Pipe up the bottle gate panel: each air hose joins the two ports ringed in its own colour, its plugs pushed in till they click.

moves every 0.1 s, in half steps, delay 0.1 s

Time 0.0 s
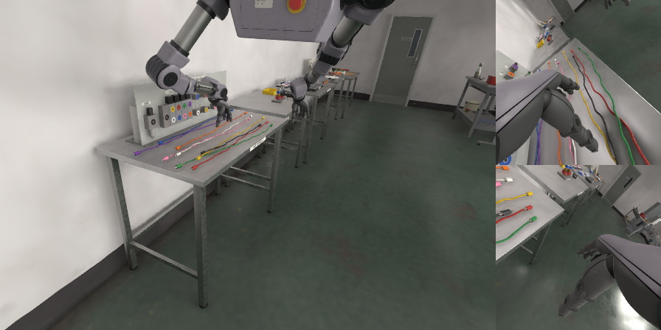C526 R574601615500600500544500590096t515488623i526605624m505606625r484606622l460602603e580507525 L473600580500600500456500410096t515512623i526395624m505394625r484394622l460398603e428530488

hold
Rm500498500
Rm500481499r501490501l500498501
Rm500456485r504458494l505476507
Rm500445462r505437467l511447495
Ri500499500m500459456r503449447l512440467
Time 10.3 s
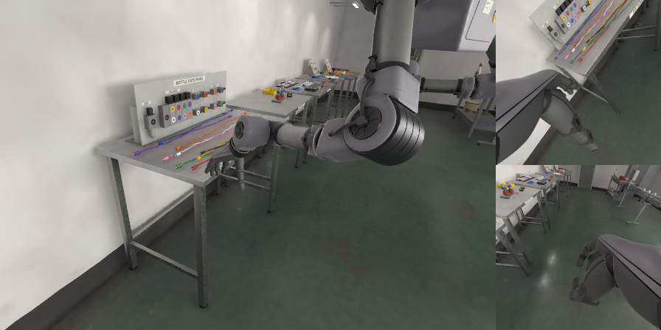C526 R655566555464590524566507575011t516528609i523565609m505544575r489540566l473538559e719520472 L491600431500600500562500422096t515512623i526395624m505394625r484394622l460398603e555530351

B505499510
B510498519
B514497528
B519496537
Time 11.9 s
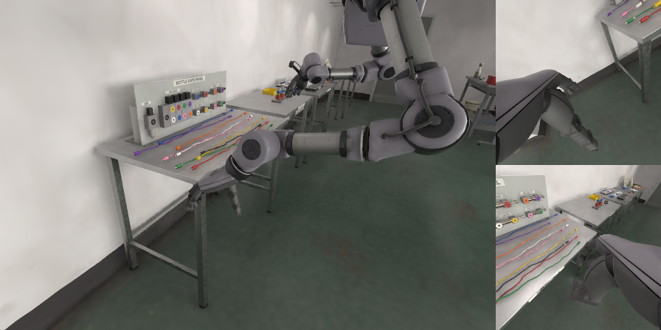C526 R547566587457590499511506599011t516528609i523565609m505544575r489540566l473538559e647520556 L484600391500600500596500472096t515512623i526395624m505394625r484394622l460398603e583530363

B540493580
B538493575
B535494570
B533495565
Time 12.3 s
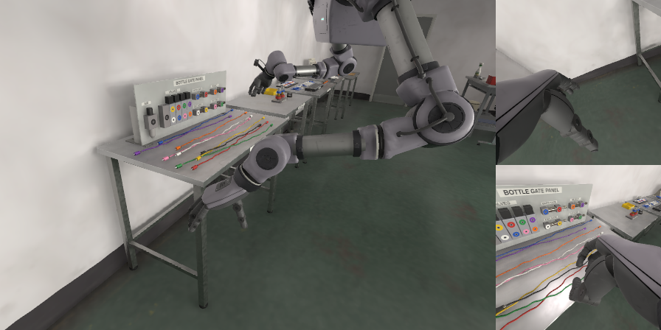C526 R502566581459590489487506599011t516528609i523565609m505544575r489540566l473538559e607520574 L488600376500600500600500496096t515512623i526395624m505394625r484394622l460398603e591530372

B530495561
B526495553
B523495546
B519496538
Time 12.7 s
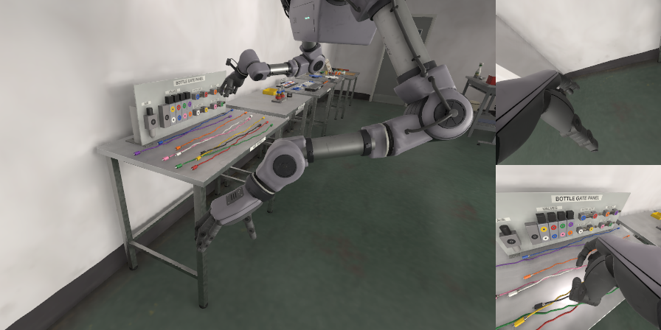C526 R470566569462590481469507595011t516528609i523565609m505544575r489540566l473538559e574520581 L494600365500600500599500514096t515512623i526395624m505394625r484394622l460398603e596530380

B515497530
B510498521
B506498512
hold
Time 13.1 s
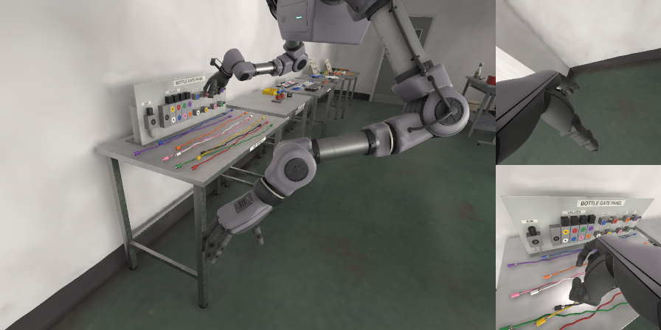C526 R454566560463590478460507592011t516528609i523565609m505544575r489540566l473538559e556520583 L498600359500600500597500523096t515512623i526395624m505394625r484394622l460398603e597530384

hold
hold
hold
hold
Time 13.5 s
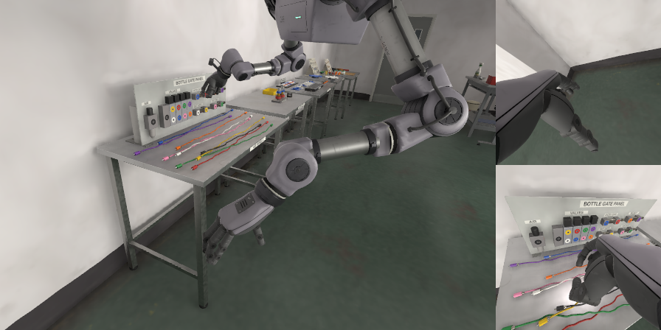C526 R453566560464590477460507591011t516528609i523565609m505544575r489540566l473538559e555520583 L498600359500600500597500524096t515512623i526395624m505394625r484394622l460398603e597530385

R500502500 L500502500
R500512500e500512500 L500512500e500512500
R500528500e498530501 L500528500e500530500
R500544500e501544497 L500544500e498542501
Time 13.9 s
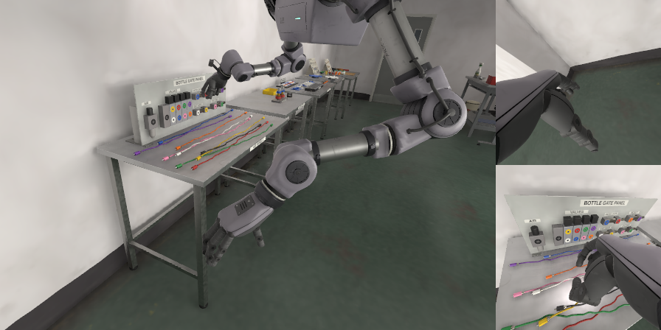C526 R453568560464590477460507591011t516528609i523565609m505544575r489540566l473538559e555521583 L498602359500600500597500524096t515512623i526395624m505394625r484394622l460398603e597531385

R500552500e504552490 L500552500e498548505
R500550500e503548492 L500550500e498546505
R500544500e501544497 L500544500e499542503
R500538500e499540503 L500538500e501540497
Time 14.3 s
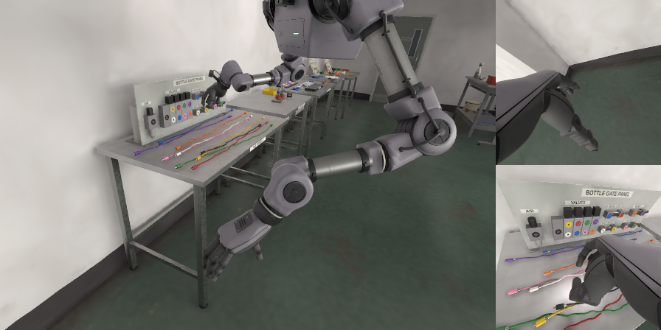C526 R453579560464590477460507591011t516528609i523565609m505544575r489540566l473538559e556531581 L498613359500600500597500524096t515512623i526395624m505394625r484394622l460398603e597541386

R500528500e493532514 L500528500e505536491
R500512500e494514513 L500512500
R500502500e498502505 L500502500
hold
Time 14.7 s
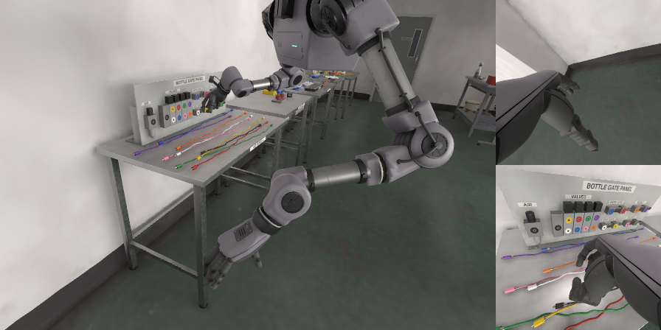C526 R453583560464590477460506591011t516528609i523565609m505544575r489540566l473538559e555537583 L498618359500600500597500524096t515512623i526395624m505394625r484394622l460398603e597548384

hold
hold
R490512502500498500500
R476524505502492499500
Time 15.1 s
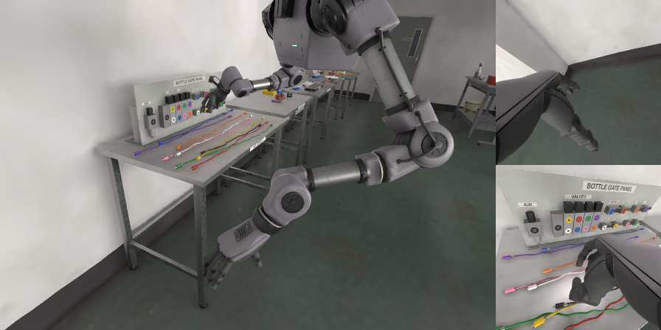C526 R453584560464590477459507591011t516528609i523565609m505544575r489540566l473538559e555537583 L498618359500600500597500524096t515512623i526395624m505394625r484394622l460398603e597548385

R455544512502484499500
R436560517503478497500
R422570521505472496500
R415576519505466496500
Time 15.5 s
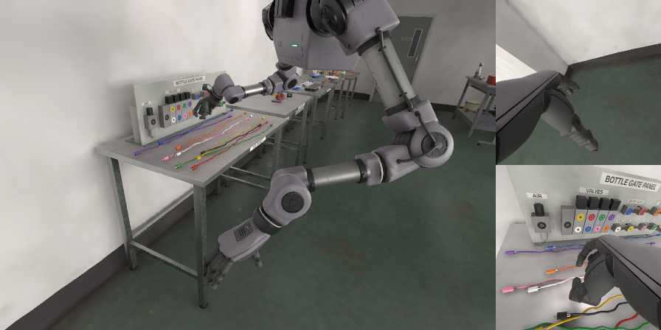C526 R442595562469591474448506585011t516528609i523565609m505544575r489540566l473538559e549541581 L498618359500600500597500524096t515512623i526395624m505394625r484394622l460398603e597548385

R418582520506464498500
R424582520506466498500
R435582515504470499500
R451572511504478499500
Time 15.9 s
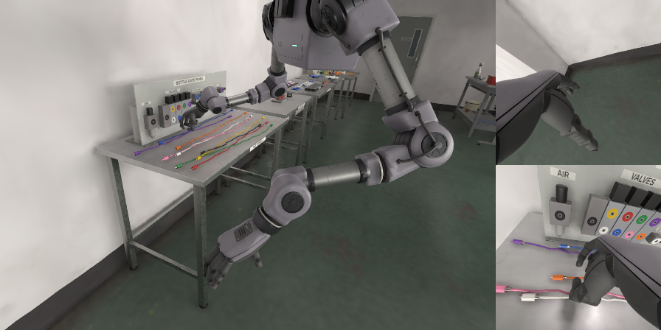C526 R425612566478593471428505569011t516528609i523565609m505544575r489540566l473538559e536550575 L498618359500600500597500524096t515512623i526395624m505394625r484394622l460398603e597548385

R473552507504486499500
R486534503502492499500
R494518502
hold
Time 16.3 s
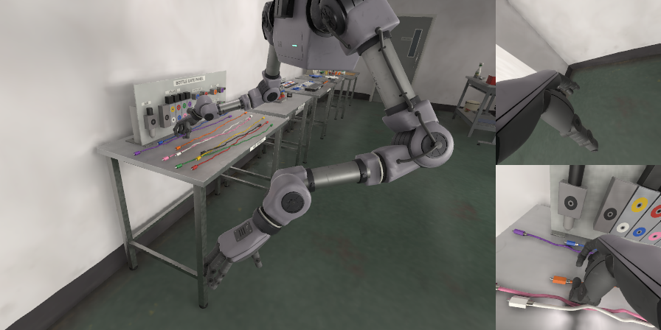C526 R420622568482594470422505562011t516528609i523565609m505544575r489540566l473538559e528555568 L498618359500600500597500524096t515512623i526395624m505394625r484394622l460398603e597548385

R500500500
hold
R500502500
R499512498500498500500
R496526495
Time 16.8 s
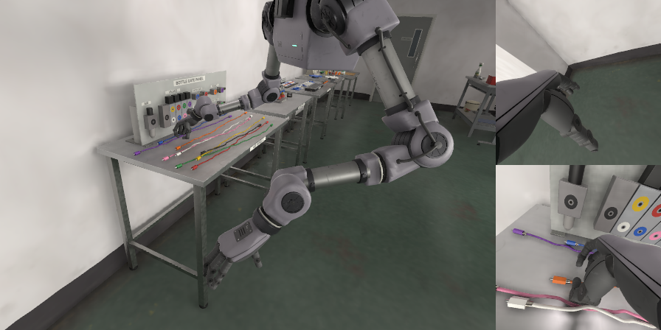C526 R419623568482594470422504562011t516528609i523565609m505544575r489540566l473538559e527555567 L498618359500600500597500524096t515512623i526395624m505394625r484394622l460398603e597548385

R494542491500496500500
R491552489500496500500
R494548490500498500500
R498538494
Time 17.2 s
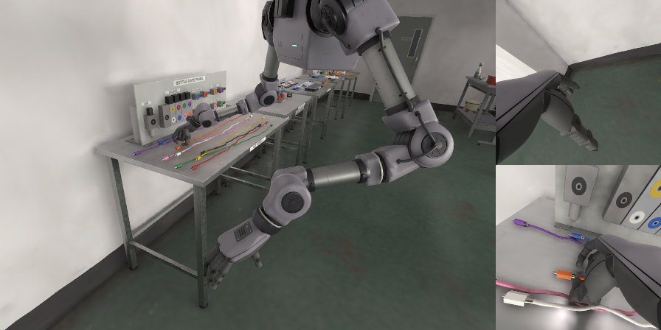C526 R418632566483594469420505560011t516528609i523565609m505544575r489540566l473538559e524558562 L498618359500600500597500524096t515512623i526395624m505394625r484394622l460398603e597548385

R499520498
hold
hold
Rt500502500i500498500m500500499
Rt500505499i500495498m500500497r500501498l500500498
